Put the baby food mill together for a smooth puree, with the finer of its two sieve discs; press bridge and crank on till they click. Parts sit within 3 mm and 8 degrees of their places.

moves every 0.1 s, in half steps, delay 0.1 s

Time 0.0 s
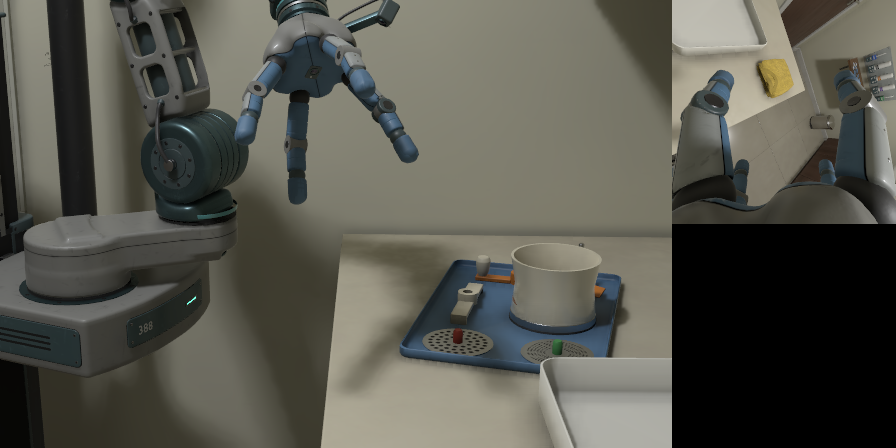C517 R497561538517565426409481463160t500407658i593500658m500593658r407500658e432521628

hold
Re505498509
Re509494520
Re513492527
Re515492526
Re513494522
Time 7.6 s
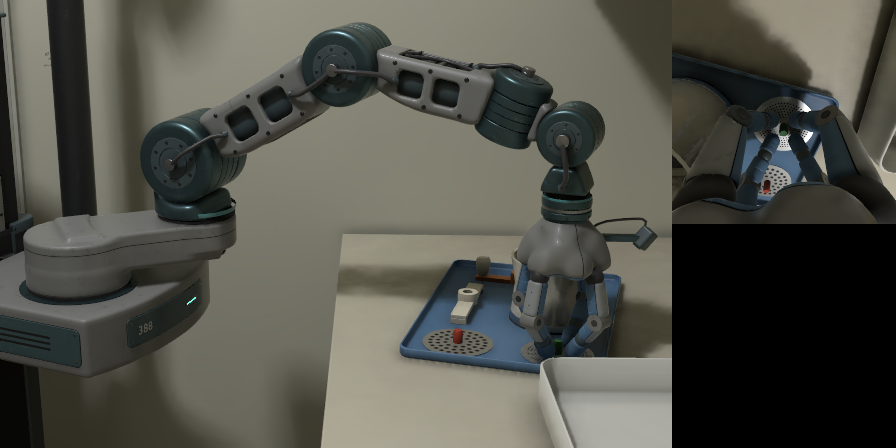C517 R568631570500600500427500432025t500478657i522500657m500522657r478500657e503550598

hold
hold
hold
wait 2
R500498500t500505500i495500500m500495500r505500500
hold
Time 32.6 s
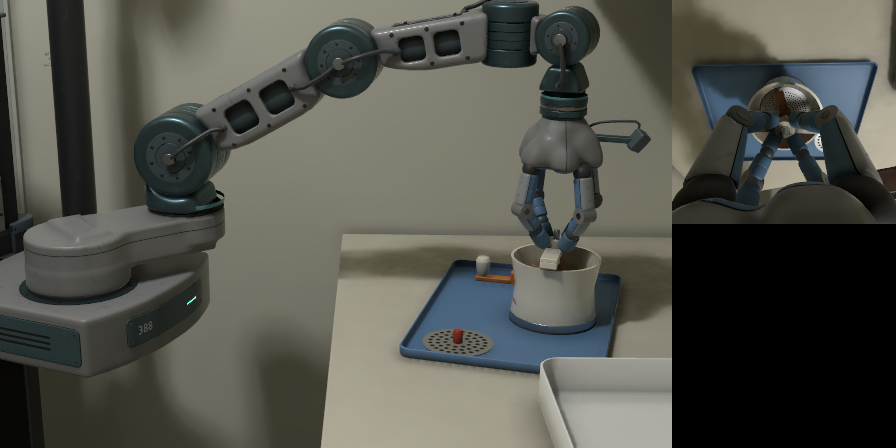C517 R571607601500600500411500455022t500478658i522500658m500519656r481500660e502551618

R499512498
R500514500
R499518498
R500500500500500500500
hold
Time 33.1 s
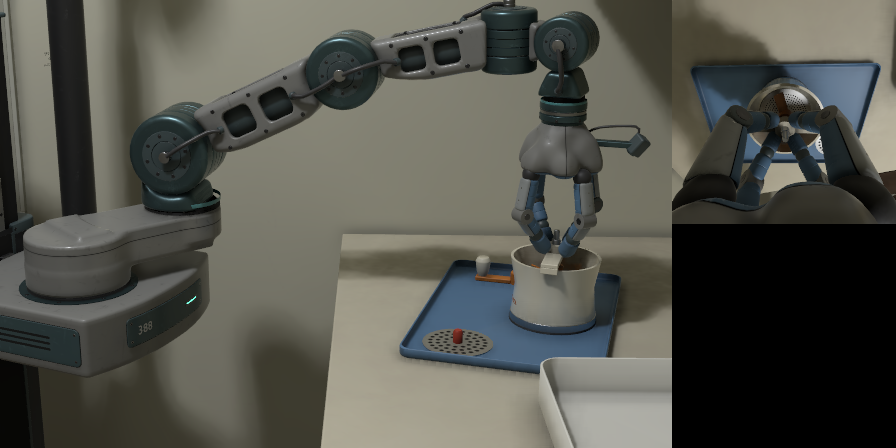C517 R571608601501600501411501455022t500478657i522500658m500519656r481500660e503555619

hold
hold
R499502498498500501500
hold
hold
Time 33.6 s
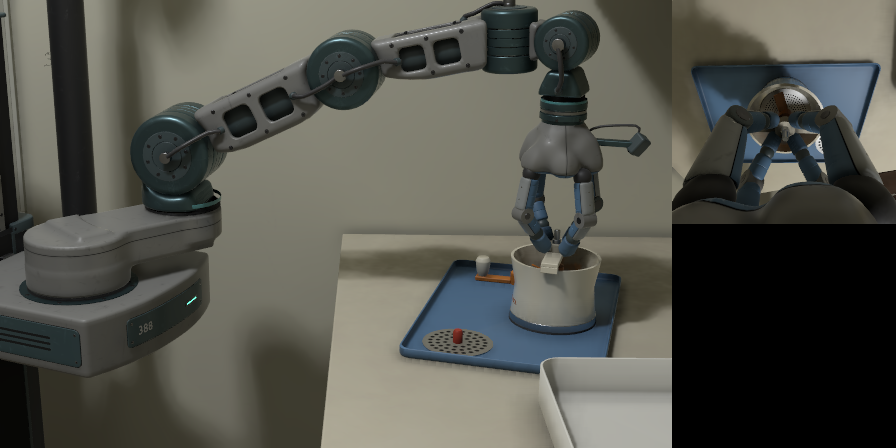C517 R571608601500600501411501455022t500478657i522500658m500519656r481500660e503554618

R497500499
R497498499
R498498501498502501500
R498498501497502502500
R498502501
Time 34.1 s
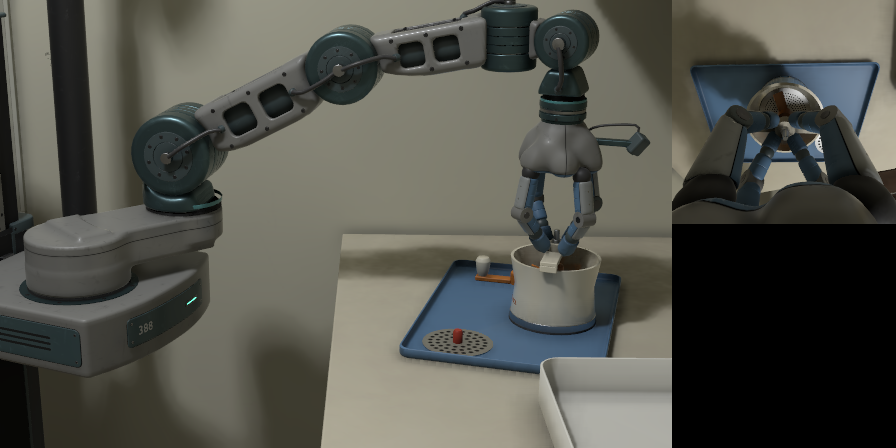C517 R571608601500600500411500455022t500478657i522500658m500519656r481500660e502552618

R497508499
R498512501
R498514501
R500518500
R500500500
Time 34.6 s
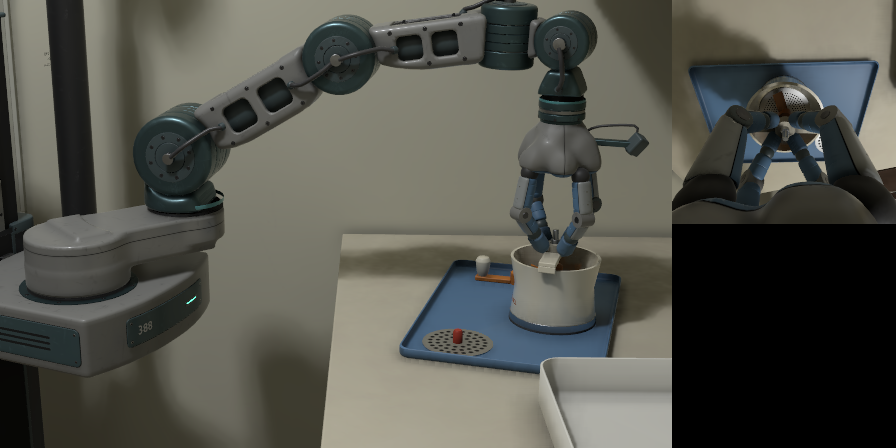C517 R571608601500600499410500456022t500478657i522500658m500519656r481500660e501550618

hold
hold
hold
hold
hold
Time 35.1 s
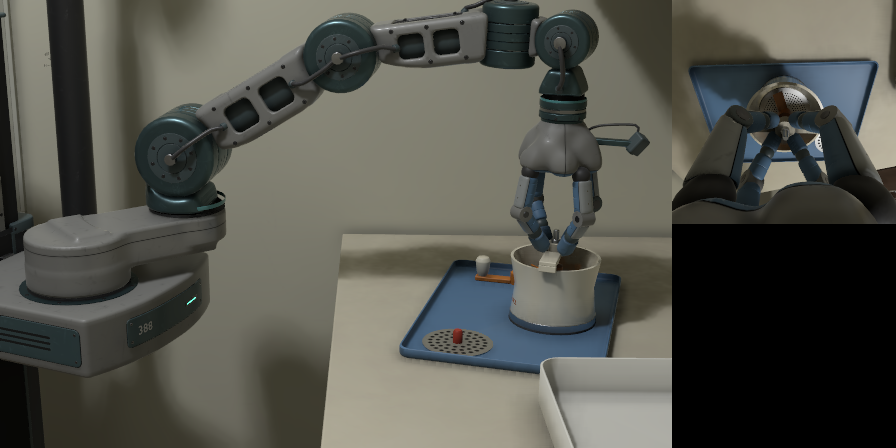C517 R571608601500600499410499456022t500478657i522500658m500519656r481500660e502549618

hold
R498500501
R500498500
R501498497501500502500
R501500497
R501506497
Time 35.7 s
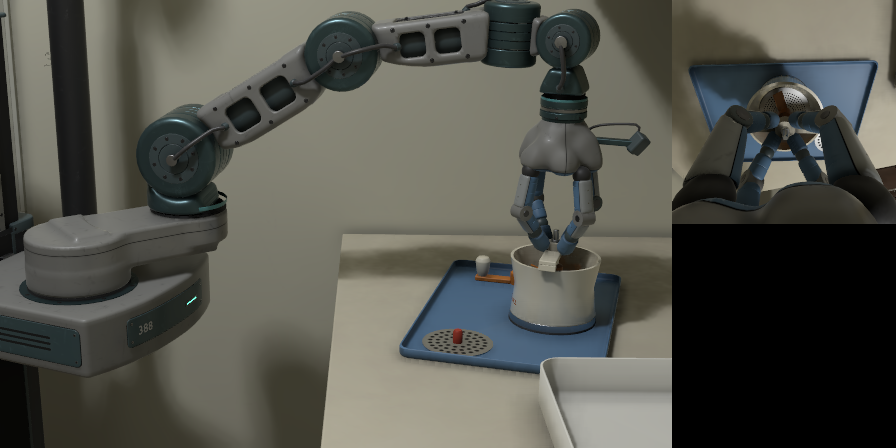C517 R571607601499600499410499456022t500478657i522500658m500519656r481500660e502548617

R501510497
R499512498
R499516498
R497518499
R500500500
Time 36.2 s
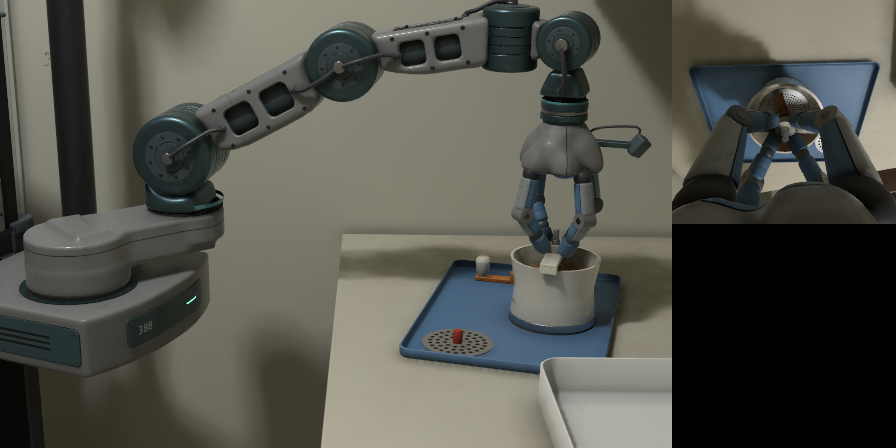C517 R571608601500600500411500455022t500478657i522500658m500519656r481500660e502552618

hold
hold
R497502499500500500500
hold
hold
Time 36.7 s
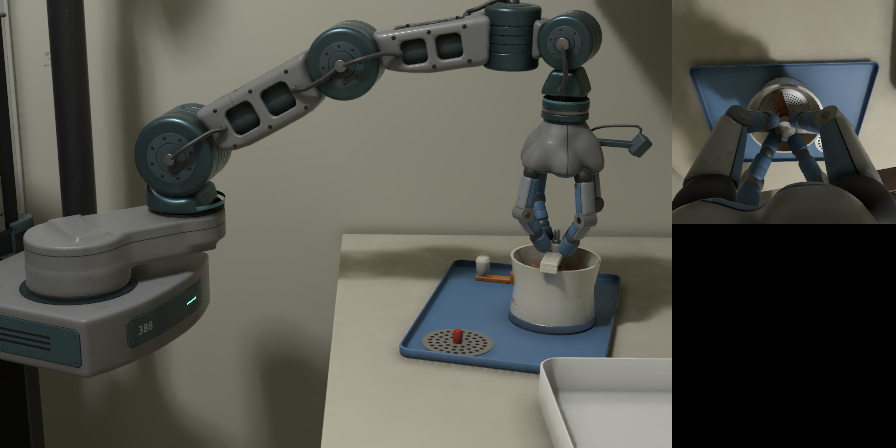C517 R571608601499600500410499456022t500478657i522500658m500519656r481500660e503551617

R497500499
R497498499
hold
R496498500499500498500
R496500500
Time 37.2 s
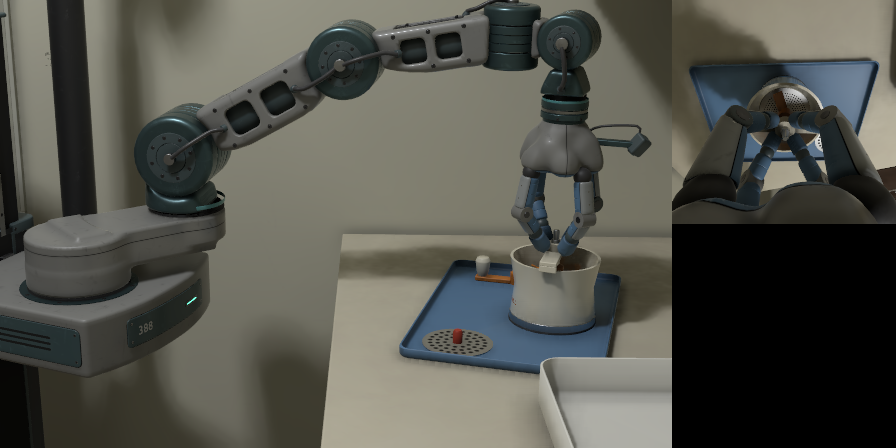C517 R571608601499600500410499456022t500478657i522500658m500519656r481500660e502551617

R497504502
R500510500
R500512500
R500516500
R500518500
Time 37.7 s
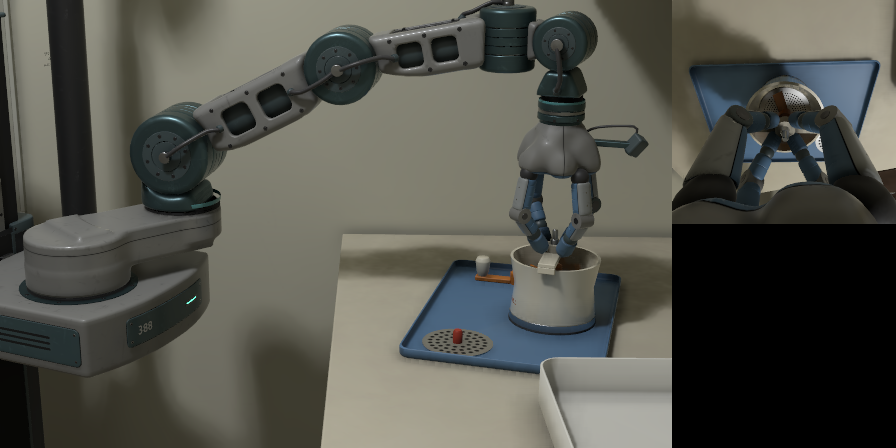C517 R571608601500600500410500456022t500478657i522500658m500519656r481500660e502553619

R500500500
hold
hold
hold
hold
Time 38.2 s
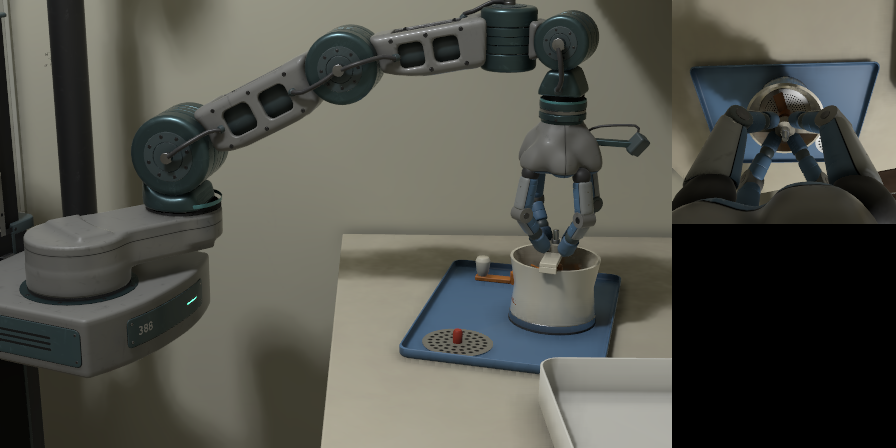C517 R571608601500600500410500456022t500478657i522500658m500519656r481500660e502553618

hold
hold
R496500500
R496498500
R498498501498500501500
R503500501499500503500
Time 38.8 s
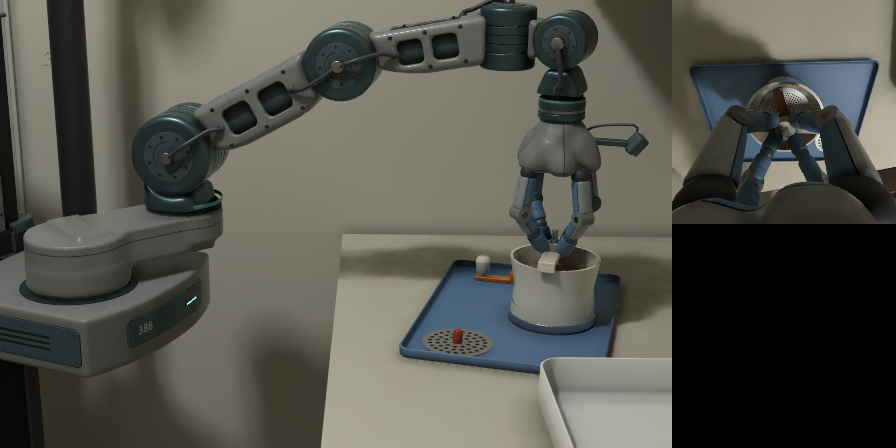C517 R571608601500600500410500456022t500478657i522500658m500519656r481500660e502552618

R503504501
R502510499
R500512500
R498516501
R500500500500500500500
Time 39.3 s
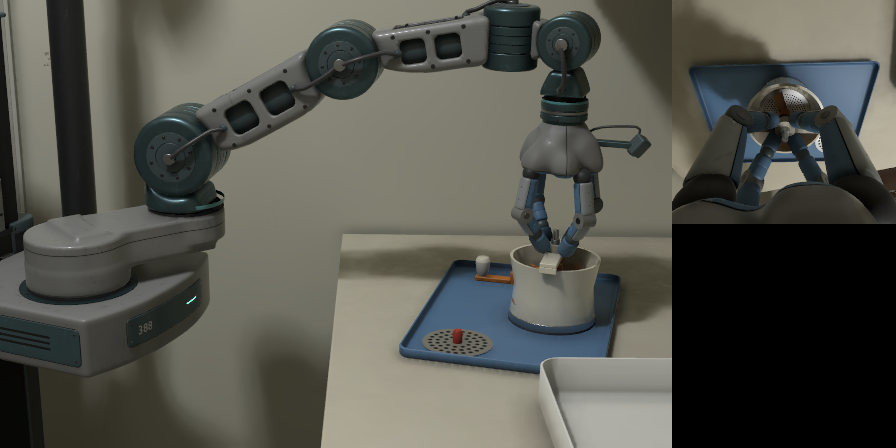C517 R571608601499600500410499455022t500478657i522500658m500519656r481500660e502551618

hold
hold
hold
R498502501
hold
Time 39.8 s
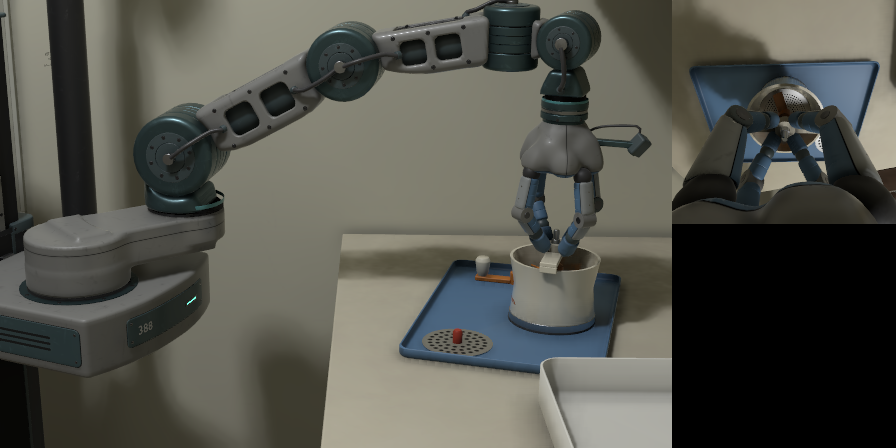C517 R571608601499600500410499456022t500478657i522500658m500519656r481500660e503552618

hold
R498500501498500501500
R498498501
hold
R499498498
R499502498
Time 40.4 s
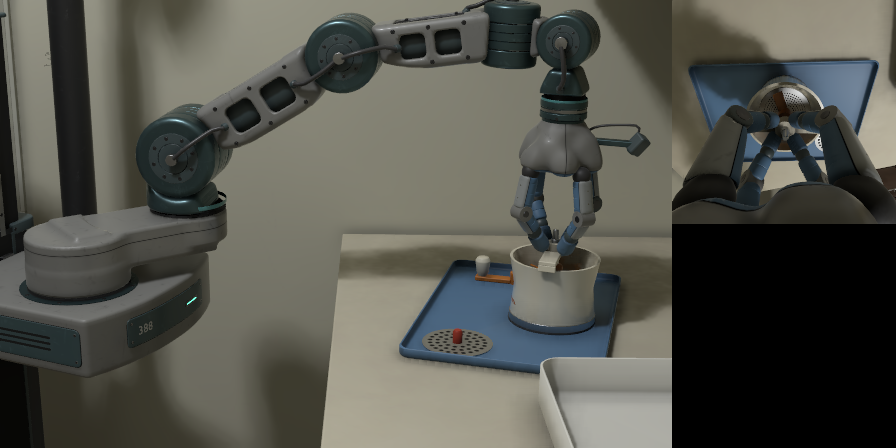C517 R571608601499600500410499456022t500478657i522500658m500519656r481500660e502549618

R499506498
R500508500
R500512500
R500516500
R497520499
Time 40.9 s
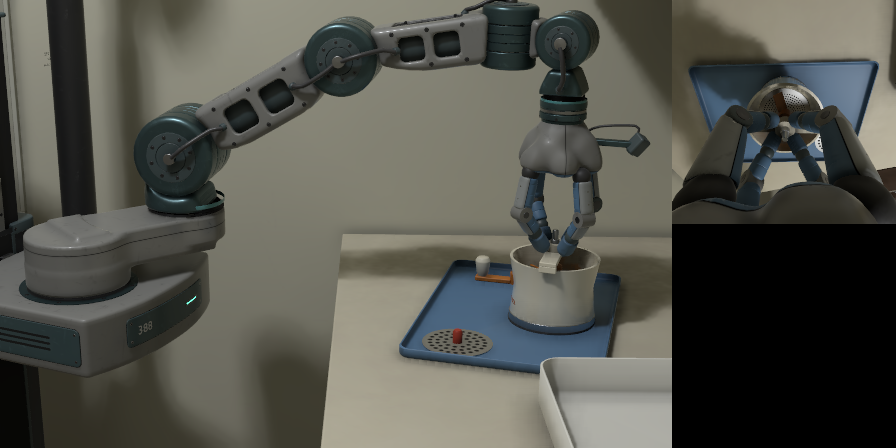C517 R571608601499600500410499455022t500478657i522500658m500519656r481500660e502551618

R498500501
hold
R498502501498500501500
hold
hold
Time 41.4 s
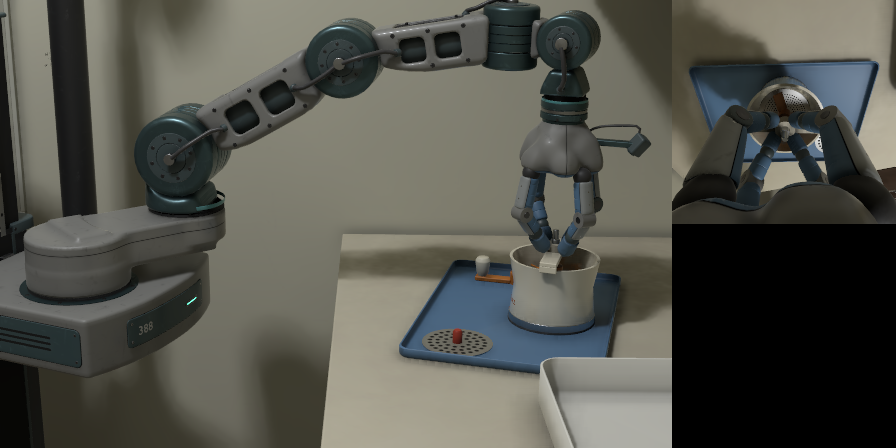C517 R571608601499600500410499456022t500478657i522500658m500519656r481500660e502550618

hold
hold
R497500499
R500498500
R503498501
